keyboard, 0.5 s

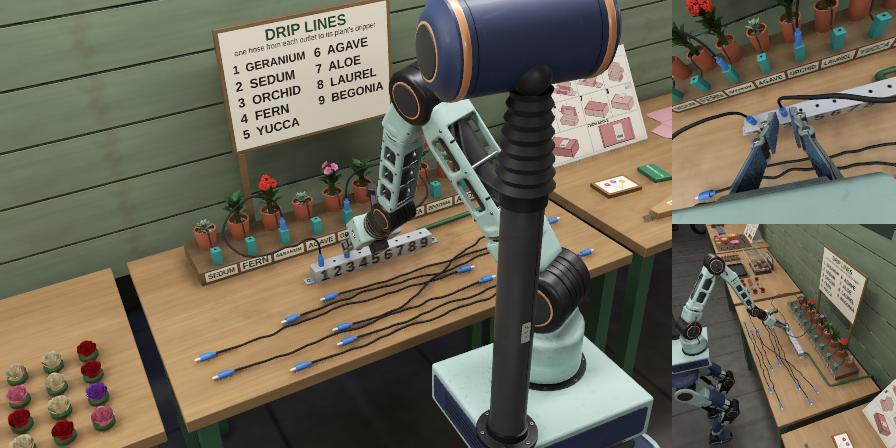R -28 895 1376, -32 69 65, 91 2 42, 22. Base. Camera 984, -4 52 85, 100 8 0

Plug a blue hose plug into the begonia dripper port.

> d65 r86 s53 k4 q9 l11 z11
